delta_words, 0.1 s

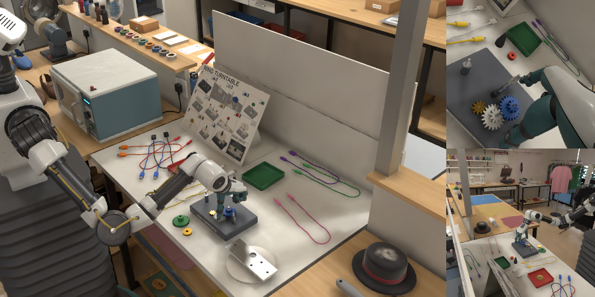R -25 1022 1203, -1 100 -1, 57 1 82, 96, tips 16 -12 123, 23 102 125, 6 106 126, -10 40 66, -21 39 60. Camera 1955, -2 55 83, 100 5 0

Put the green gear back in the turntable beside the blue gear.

R up 4 cw 1 close 7t499511501i501490500m500489500r500500499l500500500
